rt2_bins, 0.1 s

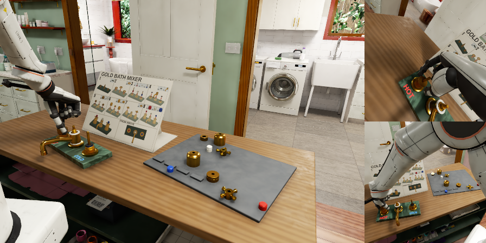R 680 186 75, 1 0 -100, 100 -9 1, 11, tips -2 44 176, 44 88 178, 10 63 99, -14 59 88, -31 58 79. Base. Camera -191 -369 464, 93 6 -36, 8 -100 2

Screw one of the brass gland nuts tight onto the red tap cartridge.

0 128 128 128 128 128 128 255 132 133 128 125 123 127 128 128 128 128 128 128 128 128 128 128 128 128
